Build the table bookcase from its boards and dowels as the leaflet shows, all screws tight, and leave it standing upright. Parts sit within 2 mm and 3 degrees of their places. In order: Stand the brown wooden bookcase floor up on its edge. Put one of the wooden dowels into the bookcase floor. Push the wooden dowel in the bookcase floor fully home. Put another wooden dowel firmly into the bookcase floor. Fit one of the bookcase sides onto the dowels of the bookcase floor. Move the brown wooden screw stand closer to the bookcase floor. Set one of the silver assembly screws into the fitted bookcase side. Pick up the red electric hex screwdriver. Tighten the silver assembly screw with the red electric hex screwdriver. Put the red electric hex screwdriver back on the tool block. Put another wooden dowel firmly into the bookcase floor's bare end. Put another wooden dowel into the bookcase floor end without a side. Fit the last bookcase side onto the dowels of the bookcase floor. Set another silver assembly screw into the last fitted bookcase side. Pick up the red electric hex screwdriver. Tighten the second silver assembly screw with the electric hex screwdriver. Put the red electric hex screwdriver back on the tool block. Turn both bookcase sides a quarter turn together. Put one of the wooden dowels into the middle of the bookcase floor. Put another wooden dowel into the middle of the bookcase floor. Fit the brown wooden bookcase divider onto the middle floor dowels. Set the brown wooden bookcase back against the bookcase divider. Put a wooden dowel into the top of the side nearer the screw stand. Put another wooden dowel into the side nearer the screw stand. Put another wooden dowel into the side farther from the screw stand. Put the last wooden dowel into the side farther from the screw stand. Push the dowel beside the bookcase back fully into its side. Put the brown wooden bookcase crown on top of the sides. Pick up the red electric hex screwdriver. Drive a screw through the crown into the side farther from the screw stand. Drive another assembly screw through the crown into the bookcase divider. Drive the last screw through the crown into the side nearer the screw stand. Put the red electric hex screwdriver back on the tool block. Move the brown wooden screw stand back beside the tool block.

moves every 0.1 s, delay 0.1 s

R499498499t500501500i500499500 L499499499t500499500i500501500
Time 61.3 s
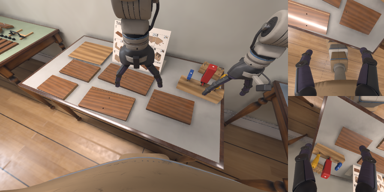C556 R579591316500600500400500501126t500426646i500574647e615502279 L496576314500600500600500499126t500575646i500426647e446495292 E501555

R499497499501498500500t500512500i500488500 L495498499500498499500t500488500i500512500
R499494500503494499500 L489496500501495497500e485495500
R499490501505490499500t500510499i500489499 L481494502501492495500t500489500i500511500e472493501
R500487501507486499500t500507499i500490499 L474492503501489493500t500493500i500511500
R501486502509484498500t500506500i500489500 L471492504501486492500t500494500i500511500
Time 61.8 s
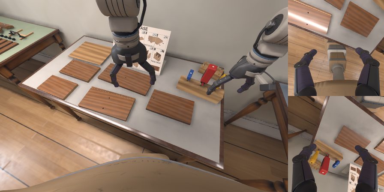C556 R579588317501600507401501487103t500440646i500559647e616501276 L489574316506600502599493510103t500560646i500441647e434493292 E501555

R501486502509483498500t500506500i500489500 L471492504501486492500t500495500i500511500
R501486502508484498500t500506500i500495500 L471491504501486492500t500494500i500504500
R501486503508484498500t500507500i500496500 L471491504501486492500t500493500i500504500
R501486503508483498500t500501501i500491500 L472491504501486492500t500501500i500502500
R501486502509483498500t500516500i500468495 L471492504501486492500t500492500i500521498
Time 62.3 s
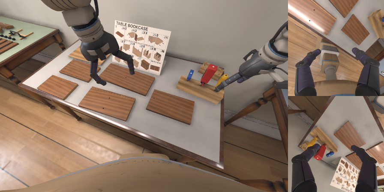C556 R581581319499597522410509458082t500449646i500547647e621500270 L475570319521598508591478535084t500552647i500451647e410495291 E501555

R501486502509484499500t500502500i500501500 L471492504501487492500t500498500i500501500
R502486502508484499500t500506499i500499500 L471491504501486492500t500496500
R502486503508484498500t500495500i500517502e509502486 L472491504501486493500
R502486503509483498500t500497500i500509500e509503485 L471491504502486493500
R501486502508483498500 L471491504502486492500
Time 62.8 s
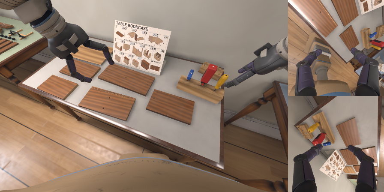C556 R582574322493593536427520435076t500453646i500545647e627501261 L460566322532593517575465556079t500548647i500453647e390500283 E501555

R502485502508483498500 L471491504501486492500
R502486503509484499500 L472492504501486492500
R502487503509484499500e513517490 L473492504501486492500e476510479
R502486503509484498500e512517491 L472491504501486492500
R503486503509484498500 L472491503501487493500
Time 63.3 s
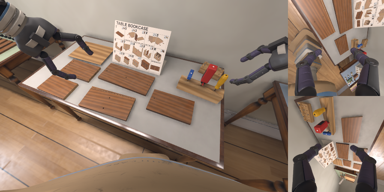C556 R583567324482587547450533420080t500452646i500548646e634508255 L445562325540587528551453572079t500548647i500452647e375507271 E501555

R503486503508483498500 L472492503502486493500
R502486503508483499500 L473492504502486492500
R502486503508484499500 L472492504501486492500
R503487503509484498500 L473491504501486492500
R503487503509484498500 L473491504502486492500
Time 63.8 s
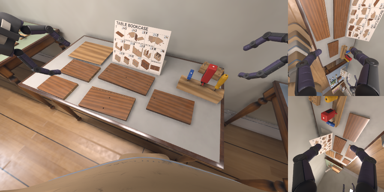C556 R584559326469580552478547415080t500452646i500548646e639515249 L430557328544580541523446581079t500548647i500452647e365516260 E501555

R502486504508484499500 L473492504502486493500
R502488503507485499500 L476493503501488494500
R502491502506489499500 L483494502501491495500
R501494501504493499500 L489496501501494497500
hold
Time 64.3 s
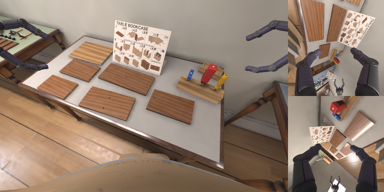C556 R585554329459574552499557418080t500452646i500548646e640519247 L420554331543574551502442582079t500548647i500452647e361522253 E501555

hold
L501498499500500500500
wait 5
R500498498 L500498498
R500497497
hold
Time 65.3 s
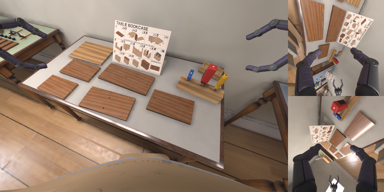C556 R585554328459574552499557418080t500452646i500548646e640519247 L420554331543574552501442582079t500548647i500452647e361522253 E501555

hold
hold
B501501500
B505509497
L499499499 B512521493
B519533489
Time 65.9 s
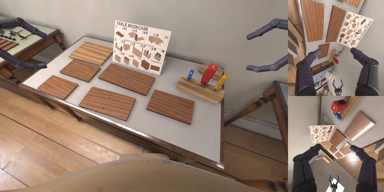C556 R584554328458574553499557418080t500452646i500548646e637519248 L419554331542574552501442582079t500548647i500452647e358522255 E501555

B524543487
B527547486
B527548485
B524542487
B518533490
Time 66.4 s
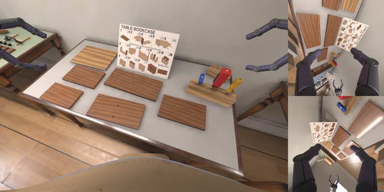C556 R585554328459575552499557418080t500452646i500548646e639519247 L420555331543574551501443582079t500548647i500452647e360522254 E501555

B511520494
hold
hold
hold
hold
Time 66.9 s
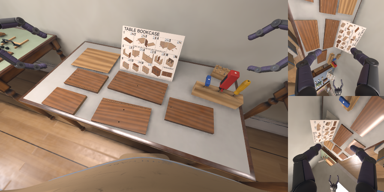C556 R585554328458574553499557418080t500452646i500548646e640519247 L420554330543574552501442582079t500548647i500452647e361522253 E501555

hold
hold
hold
hold
R493508499499501500500 L502507502499501500500
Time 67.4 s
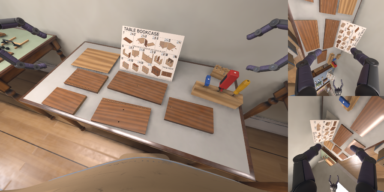C556 R585554328459574552499557418080t500452646i500548646e640519247 L419554330543574552501442582079t500548647i500452647e361522253 E501555

R483518501498502500500 L502518506498502501500
R474529503497503500500 L503529511497502501500
R468535503497503500500 L504536514497503501500
R465539503496504500500 L505539514497503501500
R464540502496504500500 L505540514497503501500
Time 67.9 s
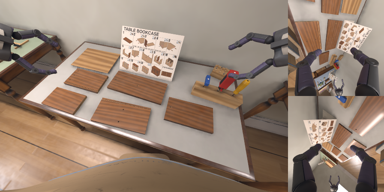C556 R573568330461577550496553415080t500451646i500548646e636516257 L421568336544577546506447584080t500548647i500452647e363524259 E501555

R464540502496504500500e480491538 L505539514497503501500
R464541502496504500500e475493542 L505540514496503501500
R465540503497504501500e472499543 L505540514496503501500
R464540503497505501500e467505546 L505541515497503501500
R465540503496505500500 L505539515497503501500
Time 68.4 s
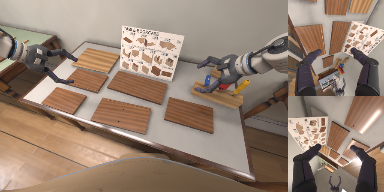C556 R554590332465581547489546412080t500451646i500548646e623514278 L424590344545581537512454588080t500548647i500452647e368527270 E501555

R464541502496504500500 L506540514497503502500
R465540503497504500500 L506539514497503502500e518510527
R464541503497504500500 L506540514497503501500e520512527
R465540503496504500500 L505539514497503501500
R466538503496504500500 L506538514497503502500
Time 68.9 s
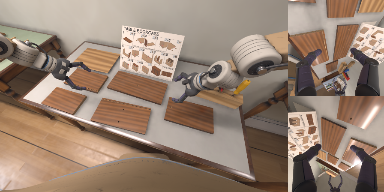C556 R535612333469585543482539410080t500451646i500548646e601524298 L427612352545585528518460590080t500548647i500452647e377533284 E501555

R469534503497504500500e461526518 L506534513497502502500
R474529502498503500500e466522513 L505528511498501501500
R482521501499502500500e476517507 L504520507499501501500
R488514500499501501500e485512504 L503513504499501501500
R495507499e493506502 L502506501
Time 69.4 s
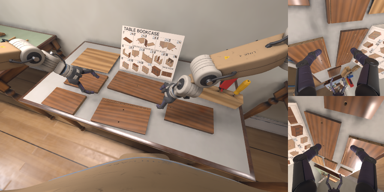C556 R521629335472587540477535409080t500451646i500548646e585535304 L429629358544587522523465591080t500548647i500452647e388541293 E501555

R499501499500501500500e497503502
hold
hold
hold
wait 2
R502498499
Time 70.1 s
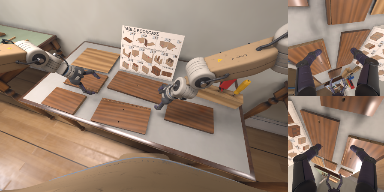C556 R520630335472587540476534409080t500451646i500548646e585535304 L429630358544587522523466591080t500548647i500452647e388541293 E501555

L502497499
hold
hold
hold
R500507500 L502507498
R499516500 L503516498
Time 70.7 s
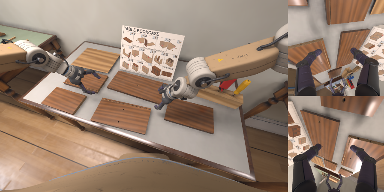C556 R520630335472587540476534409080t500451646i500548646e585536304 L429630358544587522523466591080t500548647i500452647e389542293 E501555

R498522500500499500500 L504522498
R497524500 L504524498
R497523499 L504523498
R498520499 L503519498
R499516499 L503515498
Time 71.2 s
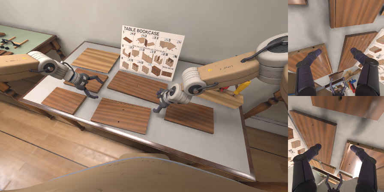C556 R518643336472587539477534409080t500451646i500548646e582546304 L431643358544587521523466591080t500548647i500452647e393550295 E501555

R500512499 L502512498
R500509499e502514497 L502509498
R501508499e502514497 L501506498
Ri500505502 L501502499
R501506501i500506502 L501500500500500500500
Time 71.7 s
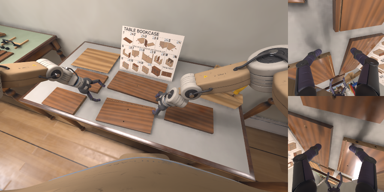C556 R517647336471588539477533408075t500451646i500543645e582551304 L431649358544587522523466591080t500548647i500452647e395554296 E501555

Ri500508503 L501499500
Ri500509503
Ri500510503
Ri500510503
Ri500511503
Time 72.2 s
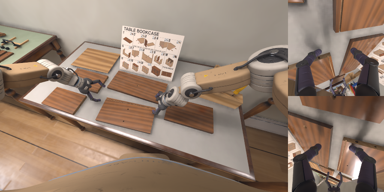C556 R517647336471588538477532408076t500451646i500544646e582550304 L431649358544587521523466591080t500548647i500452647e395554296 E501555

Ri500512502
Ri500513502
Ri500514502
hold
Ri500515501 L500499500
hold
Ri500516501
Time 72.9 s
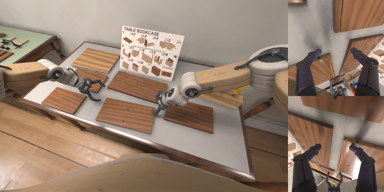C556 R517647337471588537477532408077t500451646i500545647e582550304 L431649359544587521523466591080t500548647i500452647e396554296 E501555

Ri500516501
Ri500517500
R500503499i500517500 L502498499
R500495499i500518500 L505498499
R505490499504501499500 L507497499
R513490499i500513498 L509497498
R518495500504500500500i500497499 L509497498
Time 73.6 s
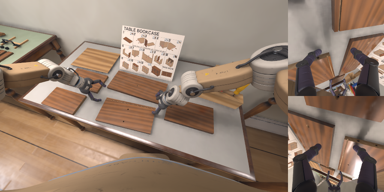C556 R519644336472587540477534409093t500452646i500561647e585548303 L433649358544587521523466591080t500548647i500452647e396554295 E501555

R516506500503500500500i500488500 L509498499
R511513500i500487500 L508498499
R504514500i500491500 L506498499
R500512499 L504498499
R499508499 L503498499
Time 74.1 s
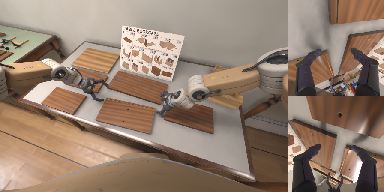C556 R524649337472586542477537410081t500451646i500549647e587552302 L437649358544587521523466591080t500548647i500452647e397554296 E501555

R500504499
L502499498
hold
hold
hold
